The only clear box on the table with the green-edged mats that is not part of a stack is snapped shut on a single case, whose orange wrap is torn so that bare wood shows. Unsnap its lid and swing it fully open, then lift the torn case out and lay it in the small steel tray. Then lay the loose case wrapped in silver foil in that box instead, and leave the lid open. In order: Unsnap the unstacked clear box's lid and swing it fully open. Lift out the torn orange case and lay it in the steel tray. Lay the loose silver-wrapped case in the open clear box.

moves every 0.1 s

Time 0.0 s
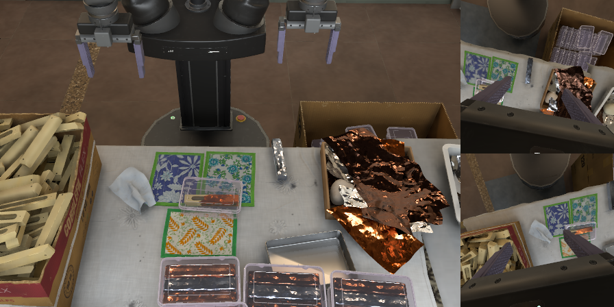C548 R435675476500600500600500499110e421602559 L549677493500600500600500499110e530596574

R500500501500500500460
R501502500497497500460 L495504497500504501500
R504506498494493501460 L488511492499509502500
R507511496489487502500 L482519486498514504500
R509515495484482503500 L478524482498519505500
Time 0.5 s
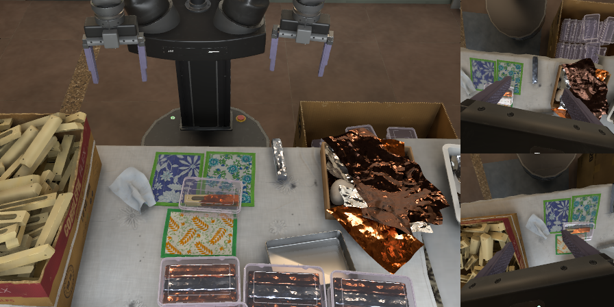C548 R437679474499599487599503514099e419600563 L544683488495600499598504483110e529597571

R511517494482481505460 L474526479497522505500
R512518494482480507460 L471529477495523506500
R514520494483480508460 L470531476494524506500
R516522493483480509460 L470531475494525506500
R518526493483480511468 L470531475494525506500
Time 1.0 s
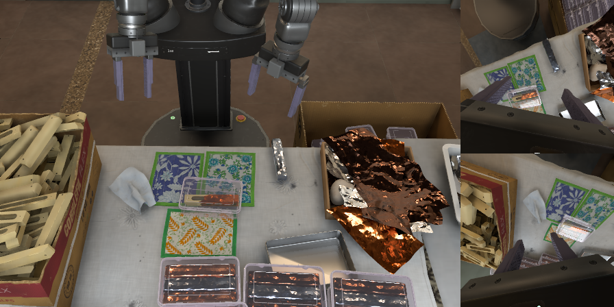C548 R445691470495589454585528545054e415597572 L528700475484599496580511441110e526603557

R521529493484480512500 L470531475493524506500
R524534493486481513500 L470530475492524506500
R527539493487482514500e557504490 L470530475491524505500e497517476
R526537493488484514500e575509495 L473528477491522505500e497517478
R522532495491487512500e567514496 L477523481492519504500
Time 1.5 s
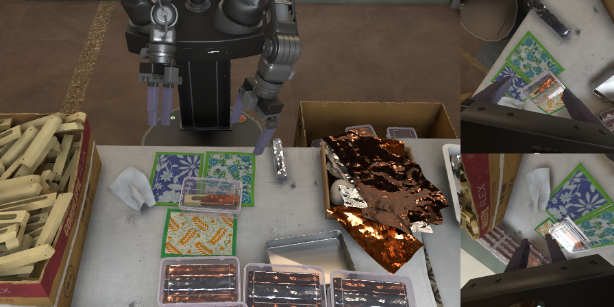C548 R459710467494574433555559560036e439599569 L512717462472596493545507411110e524612543

R519530496493489511500e541517486 L480520483492516503500
R521533494492489513500 L477522482491517504500
R527538492491487514500 L472527478490521504500
R531542493491486515500 L472528477490522504500
R531543493491486516500e547544480 L473527478490520504500
